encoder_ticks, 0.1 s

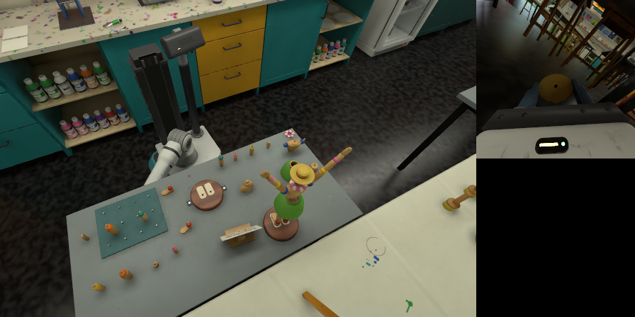R joints 53 93 86 114 86 -39, 541 -300 153, 97 23 -6, 21 -74 64, 63. Torso joints 26. Base. Camera 973 -171 1662, -49 30 -82, 51 86 1
2652,3107,3029,3342,3030,1599,63,26,0,0,2048

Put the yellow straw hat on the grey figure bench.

2732,3082,3074,3293,3080,1524,54,26,0,0,2048
